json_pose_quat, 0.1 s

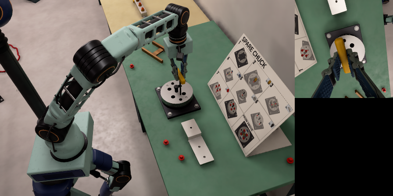R 502 213 210, 0 1 -100, -98 -22 -1, 17. Base. Camera 416 -611 1015, -5 66 -75, 99 -6 -12
{"arm": {"position": [0.502, 0.213, 0.210], "rotation": [0.004, -0.781, 0.625, 0.001], "gripper": 0.017}, "base": [0.000, 0.000, 0.000]}

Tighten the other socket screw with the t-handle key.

{"arm": {"position": [0.501, 0.219, 0.221], "rotation": [0.003, -0.890, 0.456, 0.000], "gripper": 0.000}}
